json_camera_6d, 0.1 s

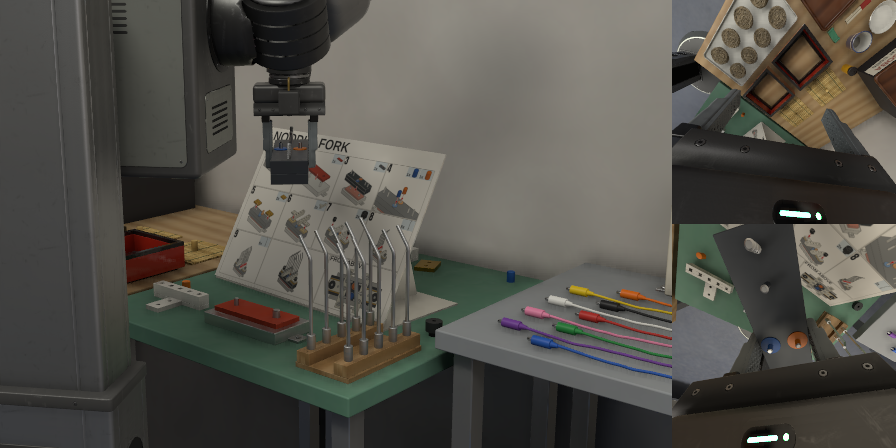R -72 -102 1594, 1 97 25, 100 -1 2, 56. L -515 -273 1880, 0 97 24, 17 -24 96, 110. Base. Camera 549, 0 -97 -24
{"right": {"position": [-0.072, -0.102, 1.594], "rotation": [-0.021, -0.246, 0.969, 1.000, -0.013, 0.018], "gripper": 0.056}, "left": {"position": [-0.515, -0.273, 1.880], "rotation": [-0.986, -0.040, 0.162, 0.167, -0.241, 0.956], "gripper": 0.110}, "base": [0.000, 0.000, 0.000]}

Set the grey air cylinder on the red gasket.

{"right": {"position": [-0.085, -0.089, 1.584], "rotation": [-0.099, -0.245, 0.964, 0.995, -0.023, 0.097], "gripper": 0.045}, "left": {"position": [-0.515, -0.273, 1.880], "rotation": [-0.986, -0.040, 0.162, 0.167, -0.241, 0.956], "gripper": 0.110}, "base": [0.000, 0.000, 0.000]}
